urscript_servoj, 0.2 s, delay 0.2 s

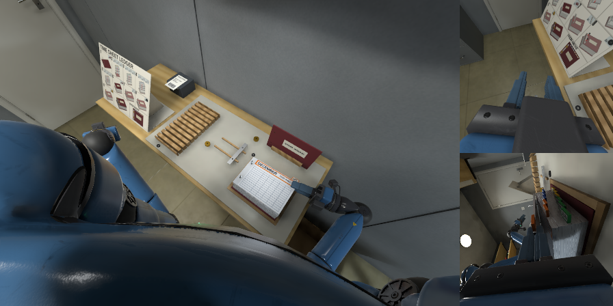R joints 31 -9 103 -94 109 4, 385 -155 100, 21 97 -9, -3 -9 -100, 4. L joints 55 0 135 0 -80 -15, 350 601 204, 47 67 -58, 70 -68 -21, 36. Torso joints 652. Base. Head 17 60. Camera 95 19 741, 48 14 -86, 29 -96 0
servoj([0.5445, -0.1511, 1.8036, -1.6417, 1.9080, 0.0683]) # right
rq_move(244) # right
servoj([0.9628, 0.0019, 2.3575, 0.0050, -1.4029, -0.2667]) # left
rq_move(156) # left
set_torso([0.652])
set_base([0.000, 0.000, 0.0000])
set_head([0.2905, 1.0415])

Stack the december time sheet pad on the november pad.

servoj([0.5445, -0.1506, 1.8013, -1.6415, 1.9074, 0.0668]) # right
rq_move(190) # right
set_base([0.000, 0.000, -0.0003])
